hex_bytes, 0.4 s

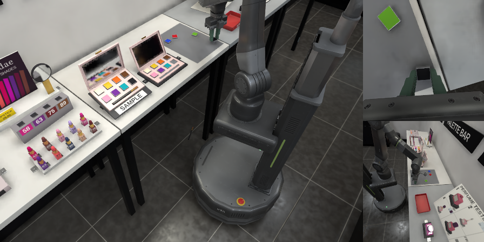R 187 821 1278, 0 100 0, 84 0 55, 28. Camera 1708, 1 77 64, 100 -1 0

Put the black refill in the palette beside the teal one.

78B51C6328027FA74AC37
